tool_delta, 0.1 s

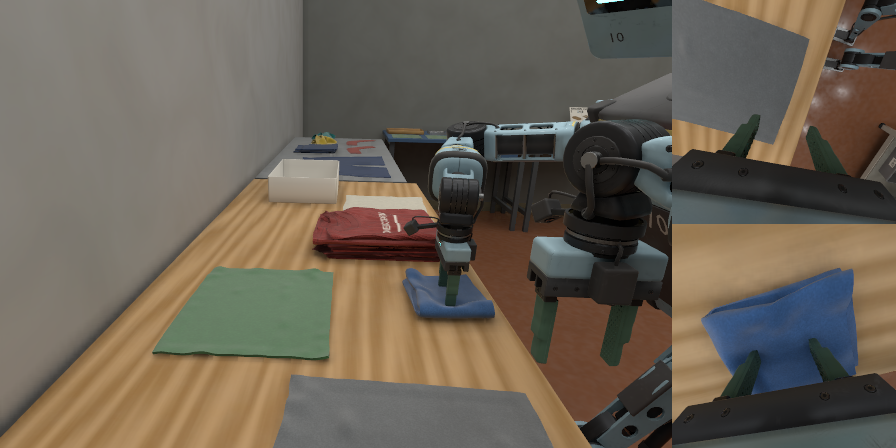R 242 410 852, 1 100 8, 4 -8 100, 68. L 264 269 418, 0 100 0, 100 0 -3, 65. Base. Camera 441, 1 30 95, 100 -2 0

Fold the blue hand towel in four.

R500506501501500500513 L501500500500500500500 B500500500
